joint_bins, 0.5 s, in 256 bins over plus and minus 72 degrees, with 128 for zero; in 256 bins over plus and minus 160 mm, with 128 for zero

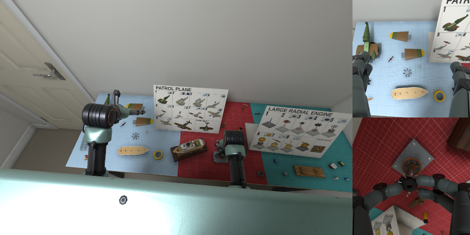R joints -11 -5 101 -13 -87 -44, 370 -244 88, 6 -14 -99, 73 68 -5, 20, tips 0 -21 129, 12 15 130, -12 17 131. L joints -10 5 136 0 -88 90, 461 260 317, 61 6 -79, -2 -100 -9, 126, tips 0 75 145, 12 -74 147, -12 -74 147. Torso joints 937. Base. Camera 120 5 863, 51 4 -86, 8 -100 0

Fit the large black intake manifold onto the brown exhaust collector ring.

127 128 127 128 131 129 11 128 128 128 128 128 129 128 127 127 128 128 128 128 128 128 255 128 128 128 128 128 128 128 128 128 128 128 128 128
